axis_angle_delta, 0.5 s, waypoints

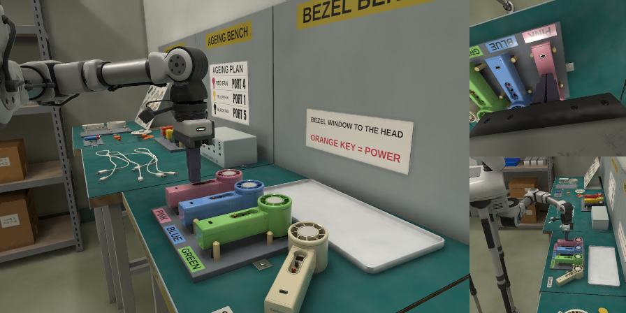R 584 -25 83, -1 0 -100, 35 94 0, 1. Base. Camera 182 -522 290, 70 66 -26, 68 -73 -4

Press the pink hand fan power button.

position: 0.0 0.0 -0.7; rotation: 0.73 0.68 -0.04 0.4; gripper: 0.0
base: -0.1 0.0 0.0
